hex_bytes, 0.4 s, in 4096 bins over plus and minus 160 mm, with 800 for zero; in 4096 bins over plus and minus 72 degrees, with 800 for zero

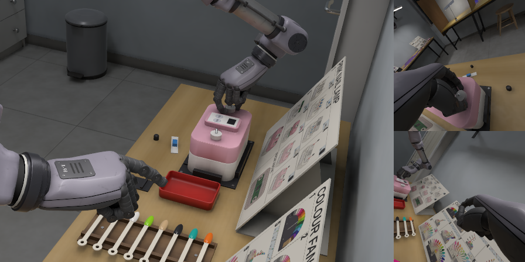R -51 467 530, 44 88 21, 79 -48 38, 0, tips 32 78 95, 26 110 122, 5 41 64, -11 37 59, -27 36 54. L 148 645 1159, 0 100 1, 92 0 40, 24, tips 15 -29 124, 22 -69 125, 5 -67 125, -11 -40 66, -27 -38 60. Base. Camera 759, 5 53 85, 100 -10 0

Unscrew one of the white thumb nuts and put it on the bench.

800800800800800800FFF80080080080080080080080080080080080080080080080D7FD8027FE803676F5C8226E97937F389E7DA80088C7C78017FF7C58008007D3800800800
